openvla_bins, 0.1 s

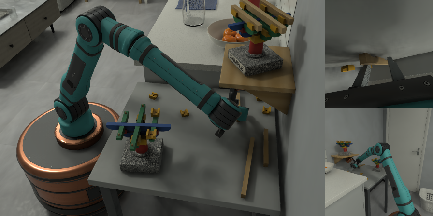R 285 7 1191, 39 -5 92, -90 -22 37, 42. Base. Camera 805, -7 -77 -64

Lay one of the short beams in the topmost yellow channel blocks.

130 125 132 128 128 128 98 128 128 128
